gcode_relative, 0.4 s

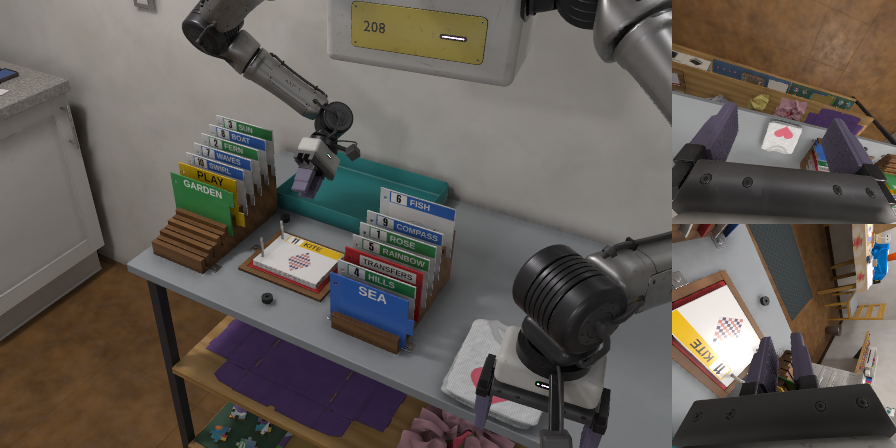R -51 -266 199, 81 -4 -58, 55 -26 79, 18. L 536 289 387, 0 0 -100, 0 -100 0, 94. Base. Camera 1016 275 943, -75 -33 -57, -40 92 0

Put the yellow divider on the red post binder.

T1 G91 G1 X6.7 Y-51.1 Z15.3 A0.1 B15.0 C2.4 S18.1
